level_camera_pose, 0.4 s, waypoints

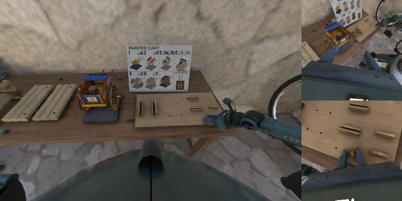R 317 530 345, -33 77 54, 84 -1 54, 26. L -384 173 216, 59 64 49, 63 0 -77, 80. Base. Head 0 48. Camera 546, 0 74 67, 100 0 0
R579633336467577554584499554026 L404543304559564549563500423080 B500500500 E500500

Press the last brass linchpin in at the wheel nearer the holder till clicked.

R579633336467577554584499554000
